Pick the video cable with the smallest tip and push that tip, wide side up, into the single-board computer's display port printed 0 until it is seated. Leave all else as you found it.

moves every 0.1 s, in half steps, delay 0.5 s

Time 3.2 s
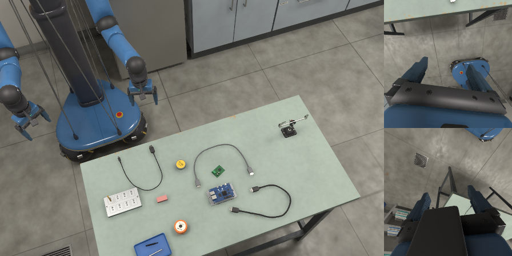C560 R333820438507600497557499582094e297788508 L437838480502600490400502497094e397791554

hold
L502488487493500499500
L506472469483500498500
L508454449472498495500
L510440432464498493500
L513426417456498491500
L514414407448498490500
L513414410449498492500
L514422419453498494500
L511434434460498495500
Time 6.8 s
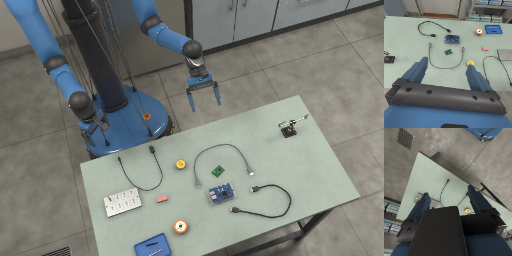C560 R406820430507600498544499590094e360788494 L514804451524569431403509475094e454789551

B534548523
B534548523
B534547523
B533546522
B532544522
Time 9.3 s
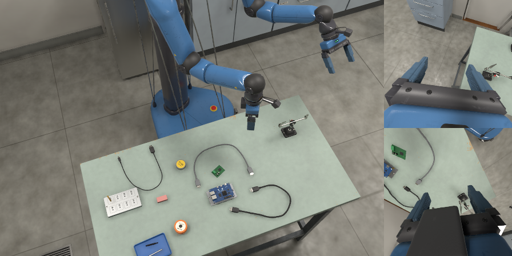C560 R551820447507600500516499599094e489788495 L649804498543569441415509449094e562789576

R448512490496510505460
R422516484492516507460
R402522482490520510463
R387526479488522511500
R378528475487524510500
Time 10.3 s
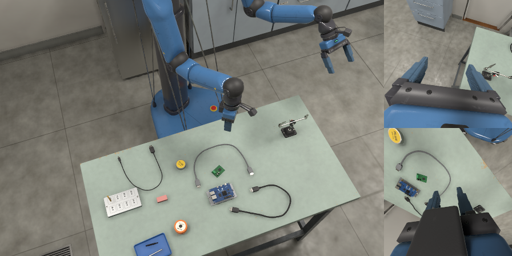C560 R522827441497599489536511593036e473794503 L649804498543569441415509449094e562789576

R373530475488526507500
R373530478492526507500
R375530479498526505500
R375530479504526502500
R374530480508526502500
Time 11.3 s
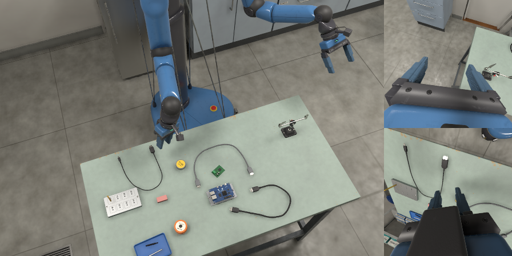C560 R452844429477596484572528564036e459796517 L649804498543569441415509449094e562789576

R414516491535522501500
R437510494524516502500
R459504496516510500500
R481500499507504501500
hold
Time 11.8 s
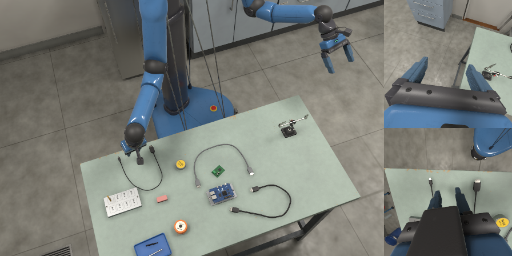C560 R420852426481595524587506548036e451791489 L649804498543569441415509449094e562789576

hold
R500500500500500500500
hold
hold
R494514501500500500486
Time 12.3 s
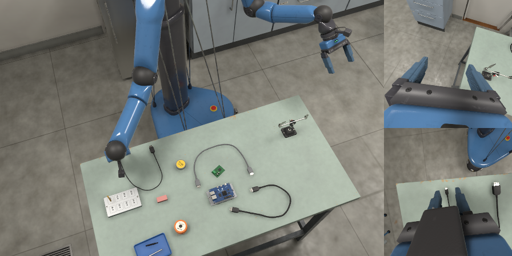C560 R410854425483591538591500541036e445785477 L649804498543569441415509449094e562789576

R489530504
R488538502
R491536500
R496530500
R498522501
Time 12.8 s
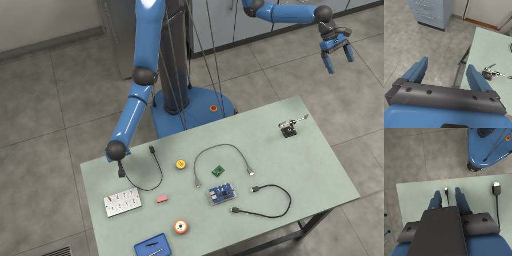C560 R410855425483591539591500541036e445785477 L649804498543569441415509449094e562789576

R497510499
hold
hold
hold
R500500500500502500478
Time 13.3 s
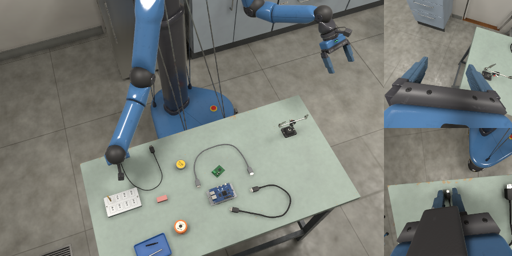C560 R408864426483591539591500541022e443783474 L649804498543569441415509449094e562789576

R502502499
hold
hold
hold
R502478499493494499500
R502454496486486499500
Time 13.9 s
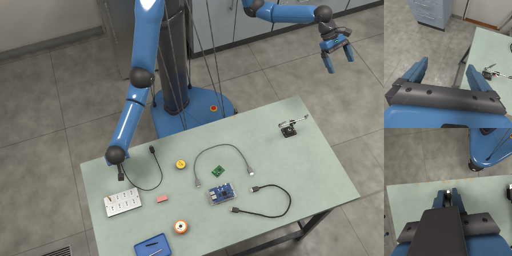C560 R408864425483591539592500540022e443782473 L649804498543569441415509449094e562789576

R505434497478480498500
R506422499476478498500
R508408498472472500500
R511396496469464502500
R522394499471456502500
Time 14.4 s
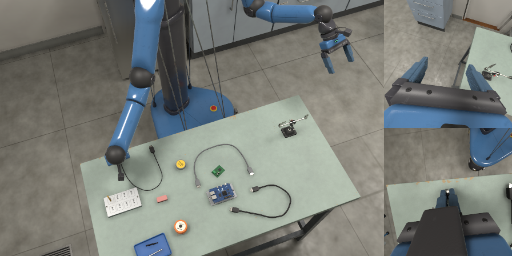C560 R408861425482592535590501543009e445786479 L649804498543569441415509449094e562789576

R536398503476446502500
R548408507480438502500
R556420514484434504500
R562432516490434506500
R565440518493434508500
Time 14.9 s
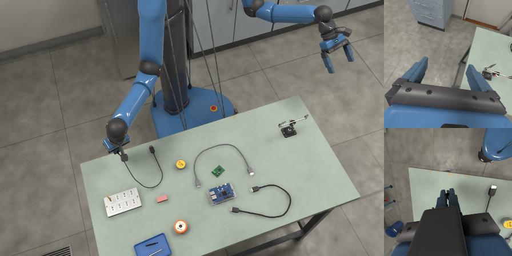C560 R411837424477597503575516564009e451793498 L649804498543569441415509449094e562789576

R567448517494432510500
R572452517494432510500
R575458515493434513500
R579466510494434515500
R586478506495434516500
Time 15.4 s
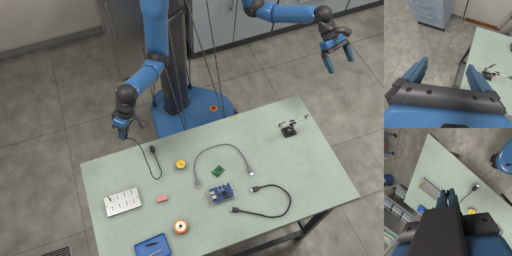C560 R425814427480595475527530592009e457796511 L649804498543569441415509449094e562789576

R593488502497434515500
R599500497497434515500
R605512491497434515500
R611526485499436514500
R615534481499438514500
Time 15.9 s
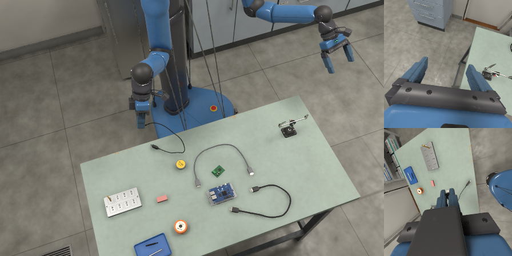C560 R445803431489591459464534587009e459796520 L649804498543569441415509449094e562789576

R616542478499438514500
R614546475498440513500
R608552467497442511500
R598560458498446513500
R582568447496452514500
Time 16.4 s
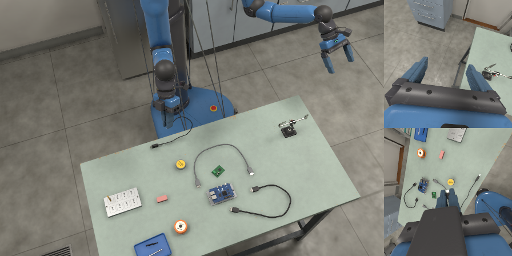C560 R474806429501589454416526548009e458796521 L649804498543569441415509449094e562789576

R565576436495458512500
R544580427497468511500
R524584420500476512500
R511578425500482509500
R506566437499486507500
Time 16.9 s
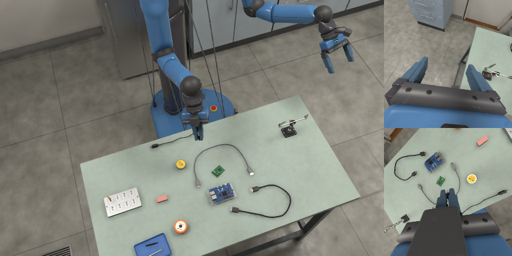C560 R503820419513589457401513497009e463796511 L649804498543569441415509449094e562789576

R505548451499490507500
R502532467500494504500
R500520479499496503500
hold
hold
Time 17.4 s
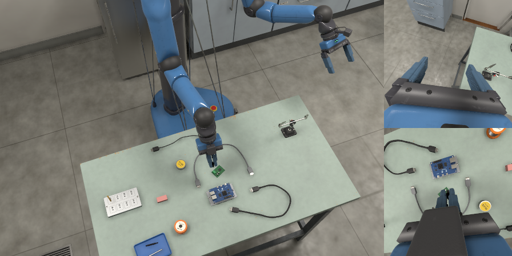C560 R512842400515590459404503472009e470792495 L649804498543569441415509449094e562789576

hold
hold
R508514502
R516530505
R521536504
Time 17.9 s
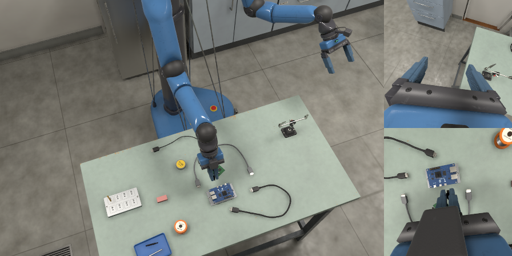C560 R512849393514591460405500468009e472791490 L649804498543569441415509449094e562789576

R523538503
R519532501
R514524501
R508514498
R504506495
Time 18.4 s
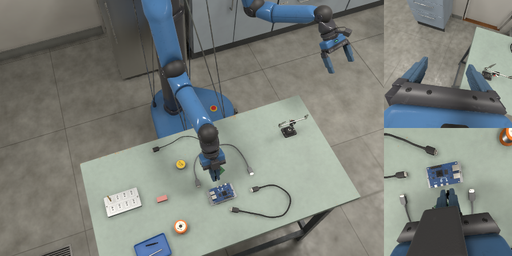C560 R515854394513591460405500468009e473790489 L649804498543569441415509449094e562789576

R502500496
hold
hold
R499500498
R498502497
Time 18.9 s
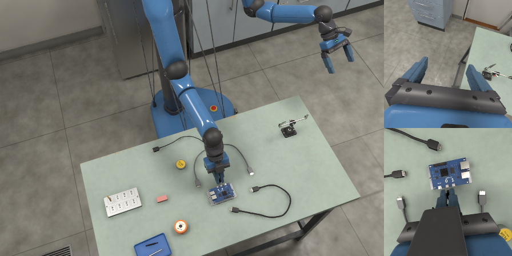C560 R519860393514591460405500468009e475789487 L649804498543569441415509449094e562789576

R501500493
R502498492
R502498495500500500500
hold
hold
R502498495
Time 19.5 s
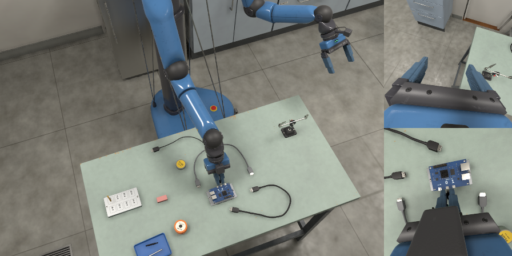C560 R519860393513591460405500468010e476788486 L649804498543569441415509449094e562789576

R502498492
R503496489
R504496486
R505496484
R506496483
R505496481
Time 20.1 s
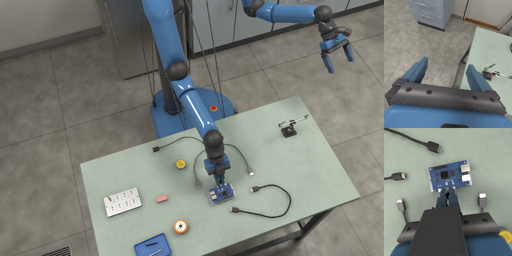C560 R519860392513591461405500468009e476788484 L649804498543569441415509449094e562789576

R507496480
R507496480
hold
hold
hold
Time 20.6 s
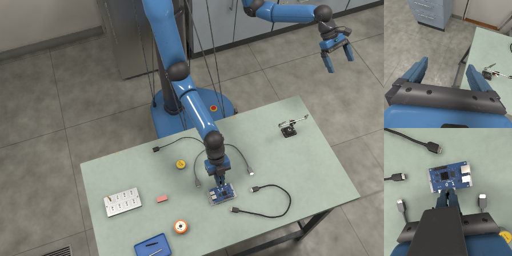C560 R519860392513592462405500468009e477787483 L649804499543568441415509449094e562789577

R504496491
R501498497496500498519
hold
R501498497
hold
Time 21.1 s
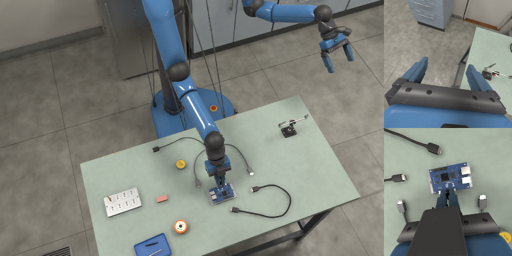C560 R519860391513592462405500468009e477786482 L649804498543568441415509449094e562789576

hold
R500500500
R500496500
R499480503
R498460508500500500522
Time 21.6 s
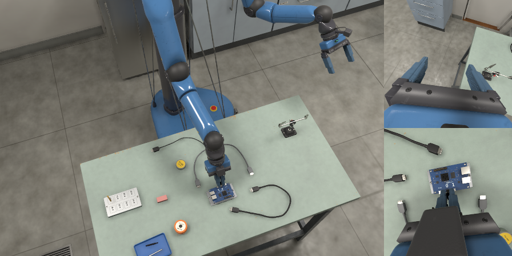C560 R519860391513591461405500468023e477787483 L649804498543569441415509449094e562789576

R494442515
R492430523
R490428531
R488432536
R487446535
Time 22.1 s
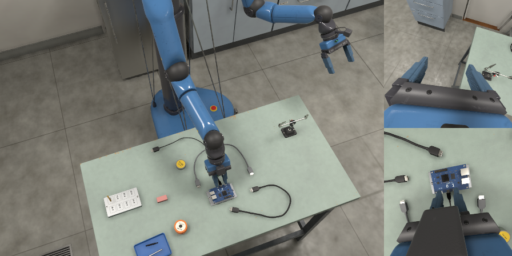C560 R519856391514591461405500468042e476788485 L649804498543569441415509449094e562789576

R490460526
R494480515
hold
R500500500
hold
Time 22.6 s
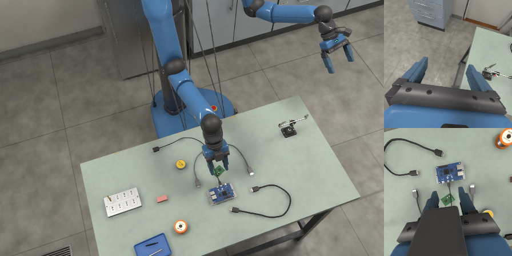C560 R516838400514591460405500468050e472792494 L649804498543569441415509449094e562789576

hold
hold
hold
hold
hold
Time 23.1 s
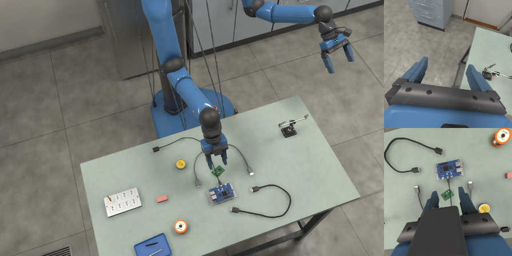C560 R516835401514591461405500468050e471792495 L649804498543569441415509449094e562789576

hold
hold
hold
hold
hold
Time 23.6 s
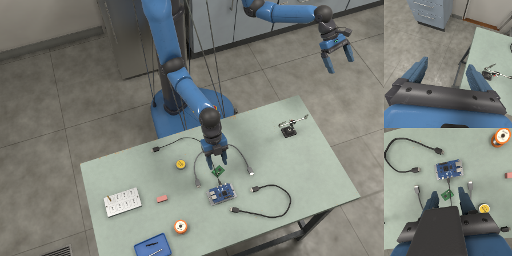C560 R516835401514591461405500468050e471792495 L649804498543569441415509449094e562789576

hold
hold
hold
hold
hold
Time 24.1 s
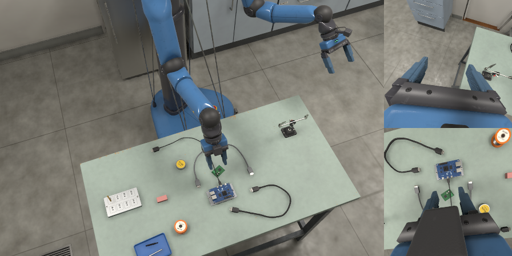C560 R516835401514591461405500468050e471792495 L649804498543569441415509449094e562789576

done
